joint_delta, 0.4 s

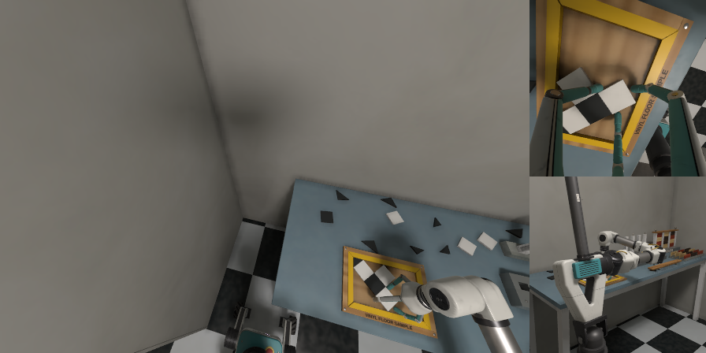R joints 130 97 -101 119 -86 103 37, 397 -426 21, 0 1 -100, -97 25 0, 64, tips 0 -39 199, 30 18 199, -35 21 200. Torso joints 161. Base. Camera 277 6 861, 54 13 -83, 23 -97 -1

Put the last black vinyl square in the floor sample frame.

R504497508498507511502506t500497500i505502500m499500500 B500500500
